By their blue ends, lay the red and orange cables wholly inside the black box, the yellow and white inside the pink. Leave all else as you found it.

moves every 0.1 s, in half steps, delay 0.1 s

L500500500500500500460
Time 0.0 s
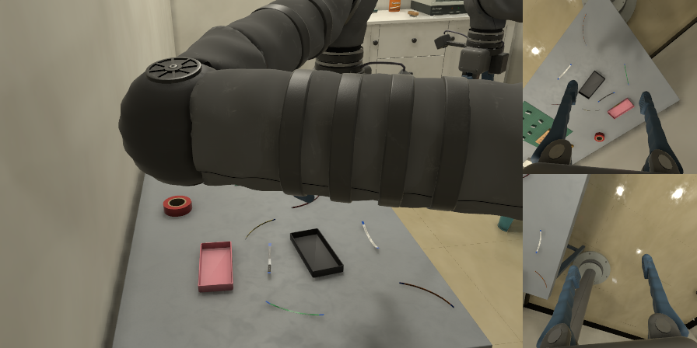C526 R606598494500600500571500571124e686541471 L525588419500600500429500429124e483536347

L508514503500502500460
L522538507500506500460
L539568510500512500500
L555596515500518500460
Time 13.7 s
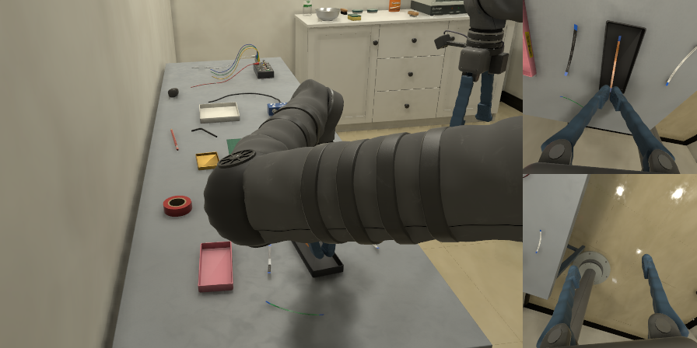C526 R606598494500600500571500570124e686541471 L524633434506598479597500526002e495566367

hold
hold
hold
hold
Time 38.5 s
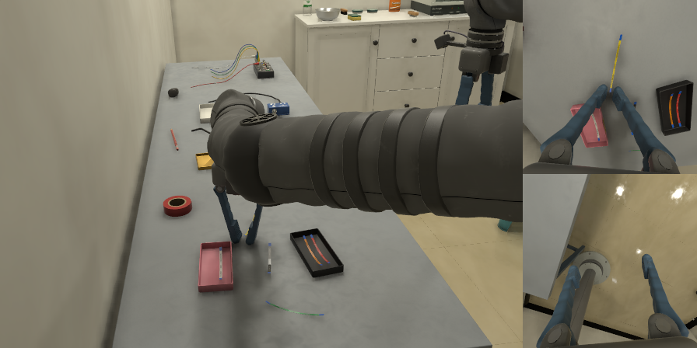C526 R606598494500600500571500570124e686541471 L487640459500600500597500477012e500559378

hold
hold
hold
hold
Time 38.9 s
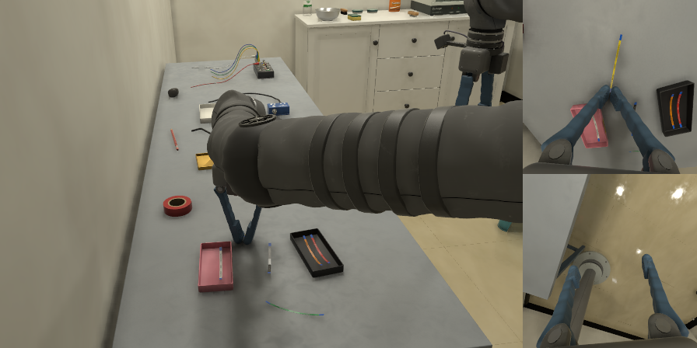C526 R606598494500600500571500570124e686541471 L487641459500600500597500477002e500559378

hold
L500498500
L500490500
L500478500
L500460500
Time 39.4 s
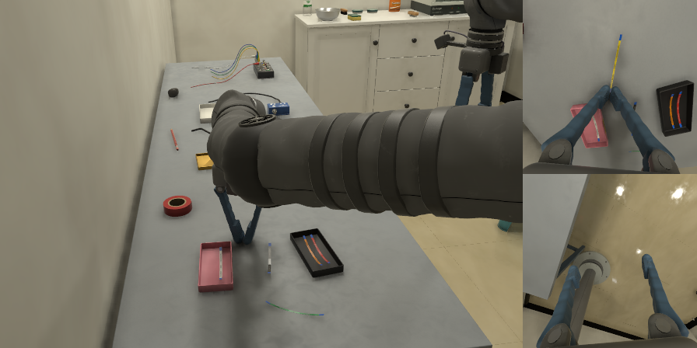C526 R606598494500600500571500570124e686541471 L487640459500600500597500477001e499559378

L500448500
L500452500
L501462499499500499500
L500478500
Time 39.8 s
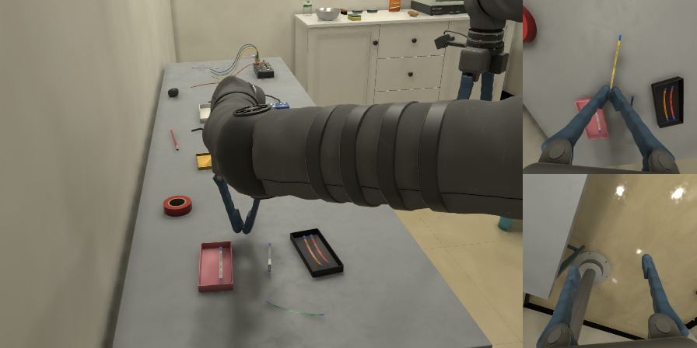C526 R606598494500600500571500570124e686541471 L487634459499600501597501478001e498555377

hold
hold
hold
hold
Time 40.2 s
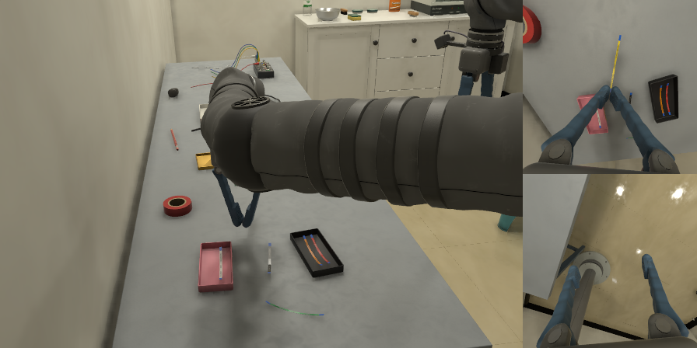C526 R606598494500600500571500570124e686541471 L487631459500600500597500478001e497554377

L489468470494492500500
L476442435489484500500
L459440393482474501500
L452462365477468499500e453474419
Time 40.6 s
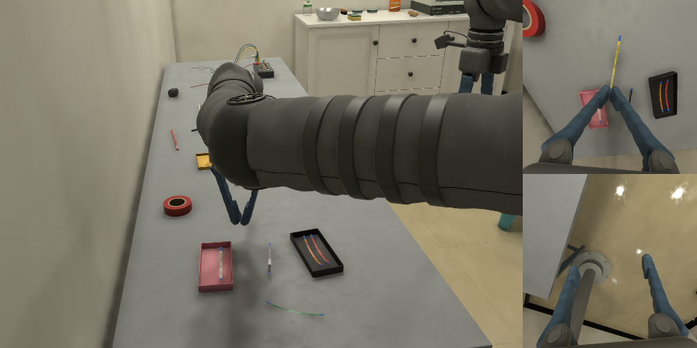C526 R606598494500600500571500570124e686541471 L487628457500600499598500479001e495551374

L450490356473464500500
L451510363474466502500
L461518392479472500500
L474524424484480501500
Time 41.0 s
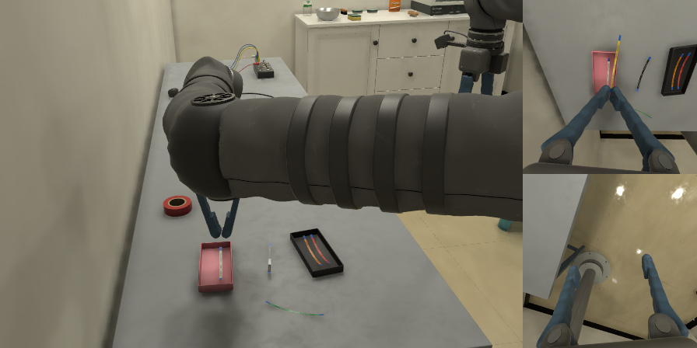C526 R606598494500600500571500570124e686541471 L479622437500599488600499497001e488548361

L485540457
L494558478
L498562491
L499554499
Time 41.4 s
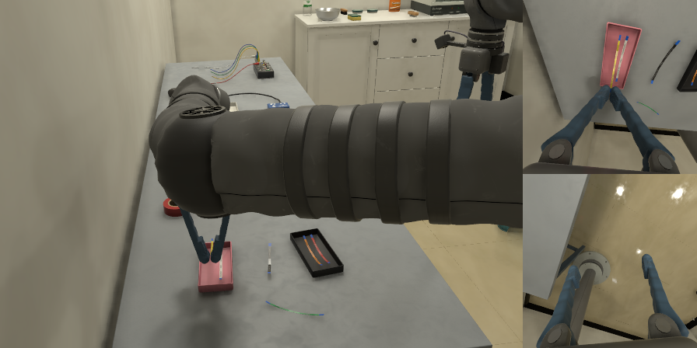C526 R606598494500600500571500570124e686541471 L475628425502598480600500508001e487550357

L500538500
L500522500
L500512500
hold
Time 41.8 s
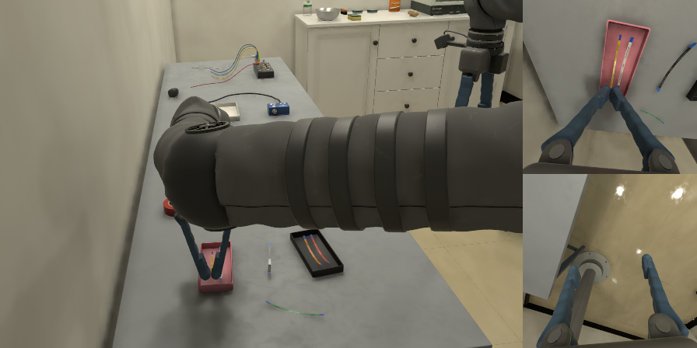C526 R606598494500600500571500570124e686541471 L474635424502598479600500508001e488554358

hold
hold
hold
L500500500500500500510
L500500500500500500503
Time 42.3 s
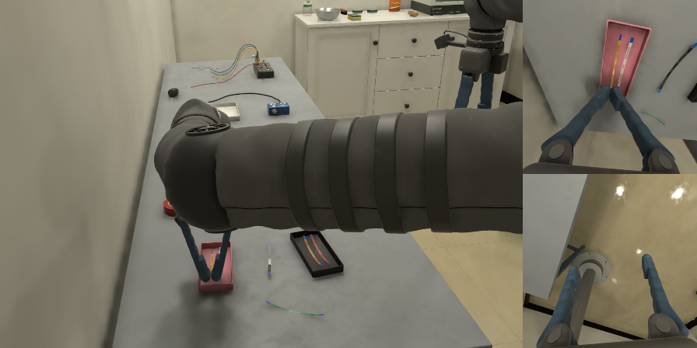C526 R606598494500600500571500570124e686541471 L474636424502598480600500508001e488554358

L500492500
L500480500
L506462495500500500524
L518446484
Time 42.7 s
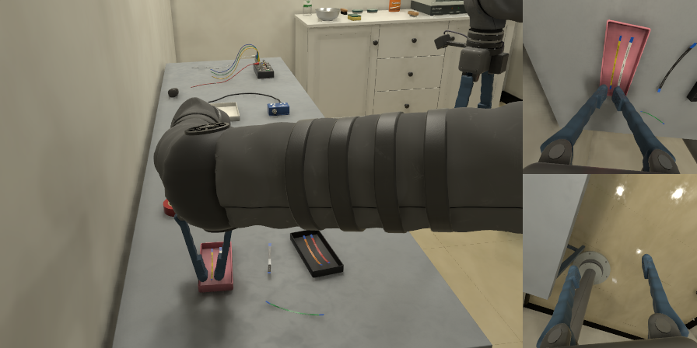C526 R606598494500600500571500570124e686541471 L474636424502598480600500508011e488553357

L531428469
L542408457
L549398450
L550396448
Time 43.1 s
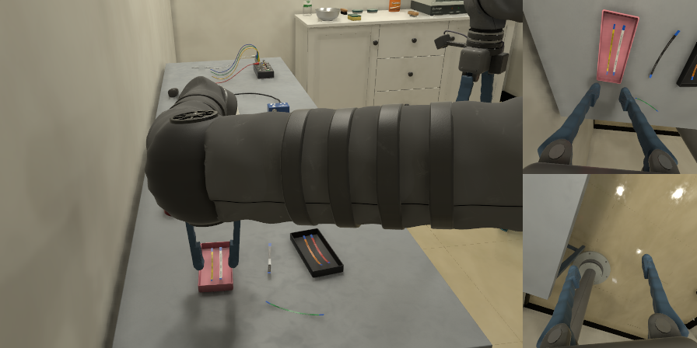C526 R606598494500600500571500570124e686541471 L478625421501598480600500508040e485548351

L546412455
L534434466
L521458478
hold
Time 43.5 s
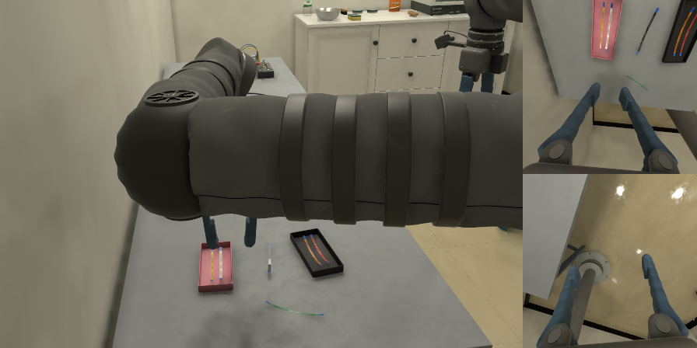C526 R606598494500600500571500570124e686541471 L486610413501598480600501508040e482541343

hold
hold
hold
hold
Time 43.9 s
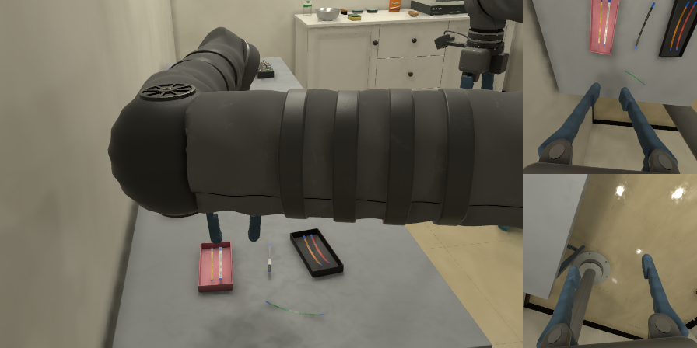C526 R606598494500600500571500570124e686541471 L487607412502598480600500508040e482540342

hold
hold
hold
hold
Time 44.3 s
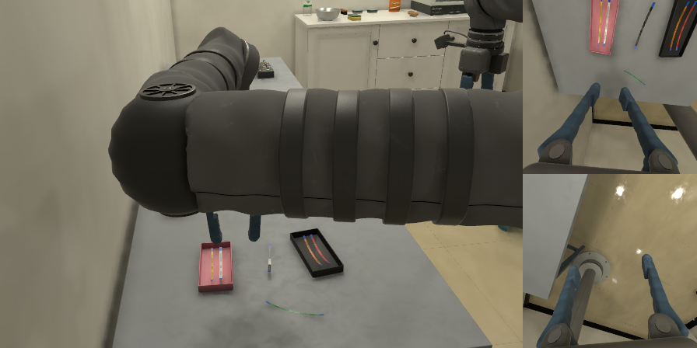C526 R606598494500600500571500570124e686541471 L487607412502598480600500508040e482540342

hold
hold
hold
hold
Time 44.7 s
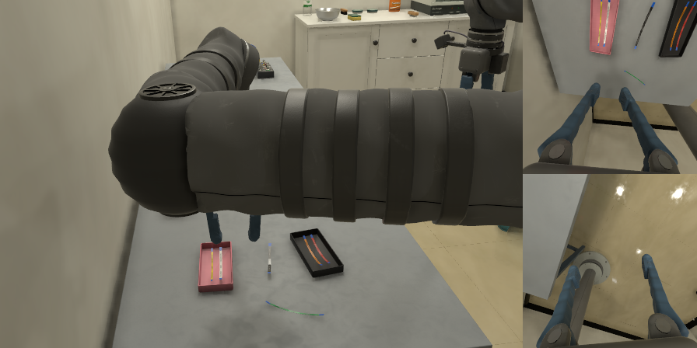C526 R606598494500600500571500570124e686541471 L487607412502598480600500508040e482540342

done
